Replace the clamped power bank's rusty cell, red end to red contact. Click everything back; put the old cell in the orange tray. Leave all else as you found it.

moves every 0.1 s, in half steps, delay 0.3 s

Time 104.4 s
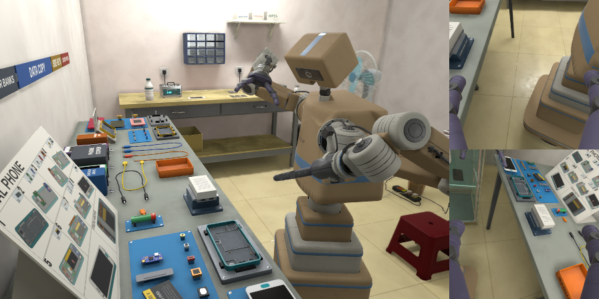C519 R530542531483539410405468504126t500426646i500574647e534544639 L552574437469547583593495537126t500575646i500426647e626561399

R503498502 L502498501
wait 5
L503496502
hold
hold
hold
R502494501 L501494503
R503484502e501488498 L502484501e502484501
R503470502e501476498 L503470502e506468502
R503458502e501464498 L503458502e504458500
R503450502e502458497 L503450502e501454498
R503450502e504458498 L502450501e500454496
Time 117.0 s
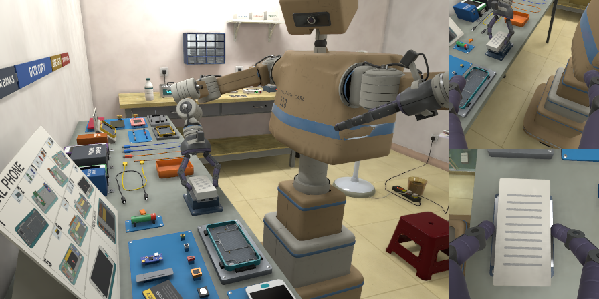C519 R485596465518581444405500468060t500459646i500536647e485540557 L572534413441547566572495569126t500575646i500426647e657518406

Rt500508498i500487497
Rt500525492i500463486
Rt500539483i500445469
Rt500543480i500442464
Rt500543480i500442464
hold
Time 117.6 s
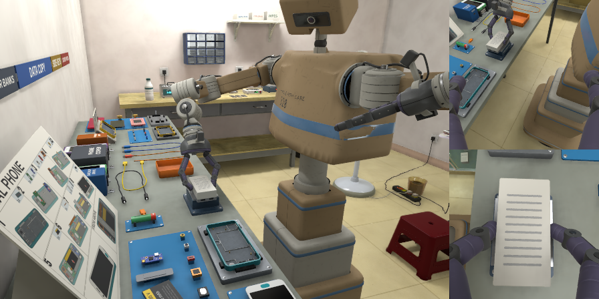C519 R485597465519581444405500468050t500466646i500532646e485540556 L572534413441547566572495569126t500575646i500426647e657518406

R501490503
R501480503
R501466503e495472497
R501454506e494468498
R495458523
R485468554
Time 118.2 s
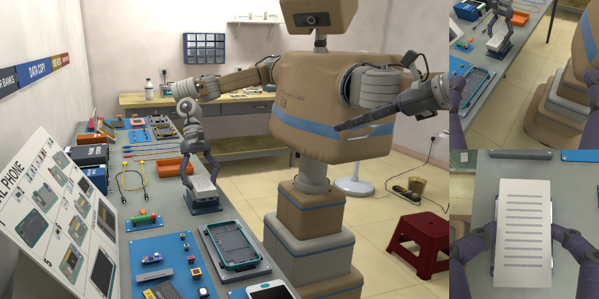C519 R485595465518581444405500469048t500467645i500532646e485540556 L572534413441547566572495569126t500575646i500426647e658518406

R474480583
R469492601
R467504604
R467514600e493496586
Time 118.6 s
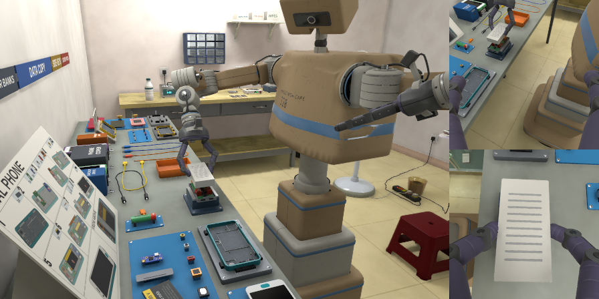C519 R482587475518581444405499469048t500467645i500532646e481536566 L572534413441547566572495569126t500575646i500426647e657518406

R475538581e498500570 L502498501
R486568548
R496582521
R500568507
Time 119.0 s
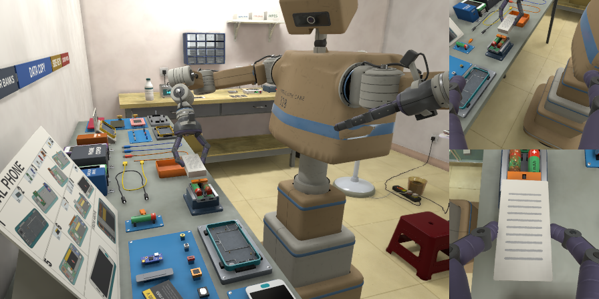C519 R475589493518581444405499469048t500467645i500532646e480537581 L572534413441547566572495569126t500575646i500426647e658518406

R501544503
R501528503
R501516503
hold
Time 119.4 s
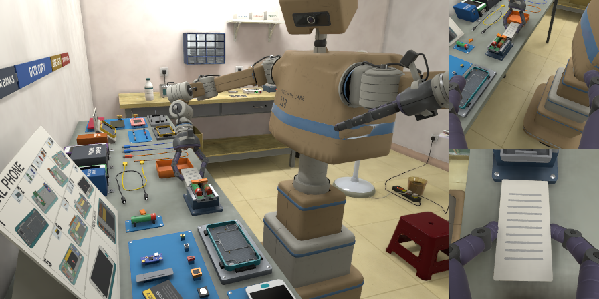C519 R474605497519581444405500468048t500467645i500532646e482544586 L572534413441547566572495569126t500575646i500426647e657518406

R502504504
R503504502503500499500
hold
hold
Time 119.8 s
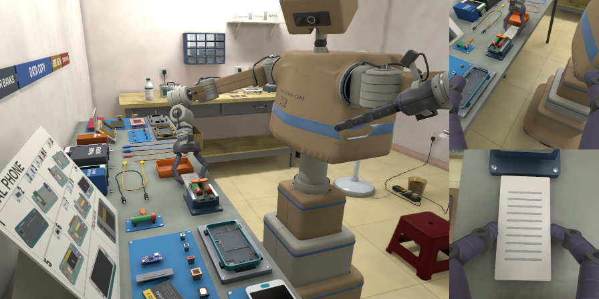C519 R474607497518580443405499468048t500467645i500532646e482545586 L572534413441547565572495569126t500575646i500426647e657518406

R502502504t500523493i500465488
Rt500501500i500499500
R502502501t500498500i500502500
Rt500496500i500504500
Rt500490500i500510500
R502496504t500488500i500511500
